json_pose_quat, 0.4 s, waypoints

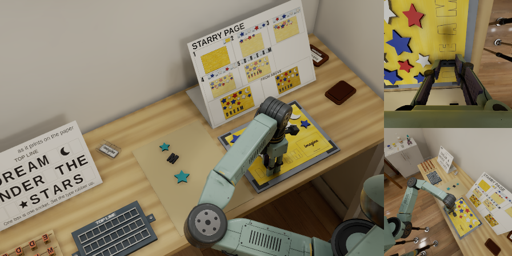R 598 -122 881, -3 1 -100, -97 24 4, 31. Base. Camera 112 531 2147, 48 -36 -80, -65 -76 -5
{"arm": {"position": [0.598, -0.122, 0.881], "rotation": [0.010, 0.614, -0.789, -0.015], "gripper": 0.031}, "base": [0.000, 0.000, 0.000]}

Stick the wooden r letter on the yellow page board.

{"arm": {"gripper": 0.046}, "base": [0.001, 0.000, 0.000]}
